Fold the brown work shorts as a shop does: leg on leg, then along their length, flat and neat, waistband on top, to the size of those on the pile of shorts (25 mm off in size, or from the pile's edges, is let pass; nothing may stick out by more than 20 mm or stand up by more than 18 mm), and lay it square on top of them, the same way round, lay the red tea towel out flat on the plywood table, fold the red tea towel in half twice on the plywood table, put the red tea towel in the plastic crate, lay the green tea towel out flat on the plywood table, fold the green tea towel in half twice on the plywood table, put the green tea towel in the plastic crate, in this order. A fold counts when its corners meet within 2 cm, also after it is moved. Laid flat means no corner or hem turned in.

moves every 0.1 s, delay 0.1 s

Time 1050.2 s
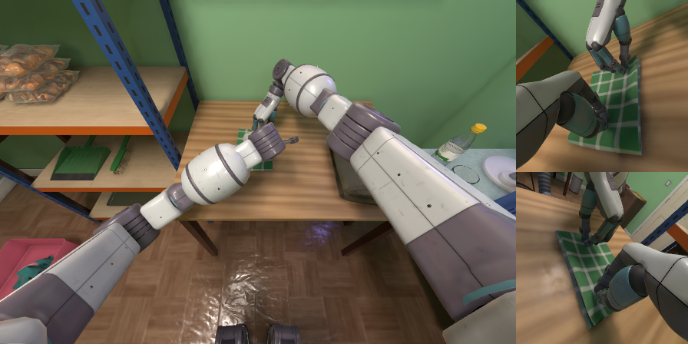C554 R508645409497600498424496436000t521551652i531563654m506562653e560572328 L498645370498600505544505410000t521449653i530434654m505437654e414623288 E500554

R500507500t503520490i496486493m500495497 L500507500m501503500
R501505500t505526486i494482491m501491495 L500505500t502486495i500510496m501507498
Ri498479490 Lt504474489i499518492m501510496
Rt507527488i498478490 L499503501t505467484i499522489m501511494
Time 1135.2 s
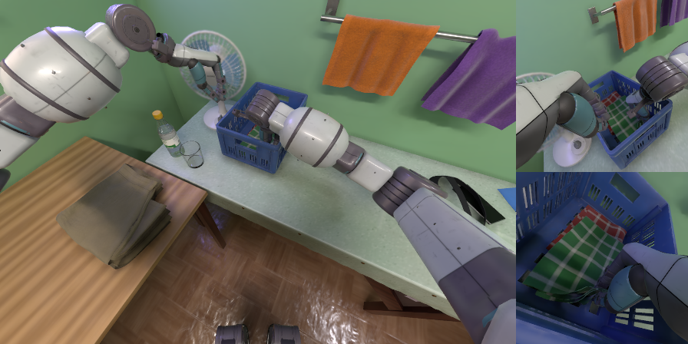C554 R512643380497597477549521584000t521544653i530564655m506564654e595602305 L469584384526596492434512426000t520448652i531435655m506435654e362567290 E500554

R504501498498500496500
R504501498498500496500
R503502499498500496500
R502502499498501497500
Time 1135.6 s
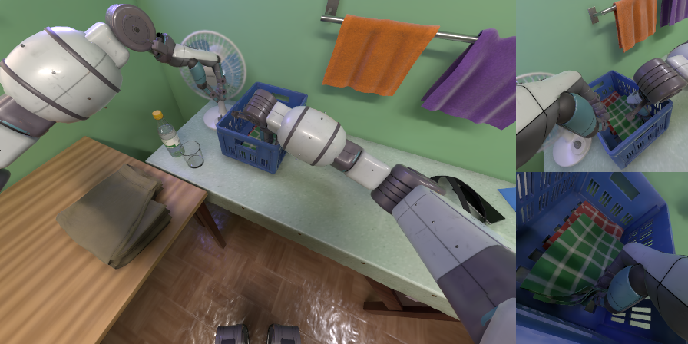C554 R514644379502597475551520584000t521544653i530564655m506564654e593601306 L469584384526596492434512426000t520448652i531435655m506435654e362567290 E500554

R503501499
R502501499499500499500
hold
hold
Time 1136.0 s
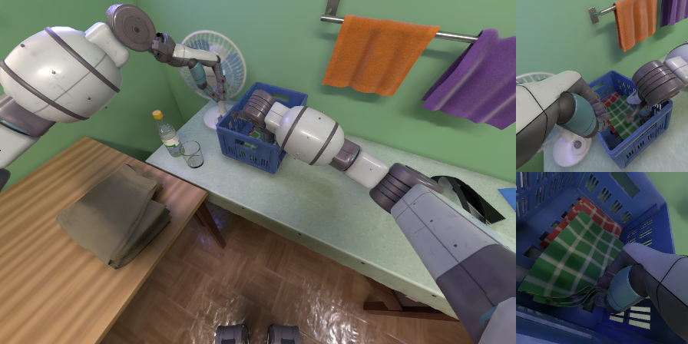C554 R515644379505596473552521583000t521544653i530564655m506564654e593601307 L469584384526596492434512426000t520448652i531435655m506435654e362567290 E500554

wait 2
R499496502502500501500 L499499500
R497491503503500502500 L497498499500500499500t501505501i500496501m500495501
R496486505505499504500 L495496498t501520502i501484502m499481502
R494483506507499505500 L494496497500500499500t501529501i501472501m500469501
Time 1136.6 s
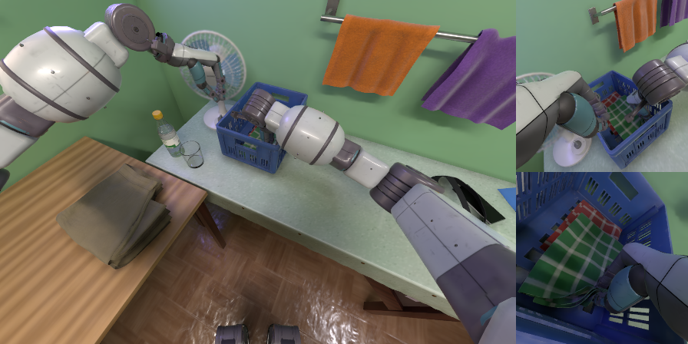C554 R514643380504597475552519583000t521544653i531564655m506564654e593600307 L468584384526596492434512426000t520449652i531434655m506434654e362567290 E500554

R495481507508499505500e508495500 L494495497500501499500t500529499i499475499m500476499
R495481508508499505500 L495495498500501498500t500518499i499482498m500485499
R496480509507499504500 L495495498
R496480508507499503500 L495495498500500498500t501502500i499497499
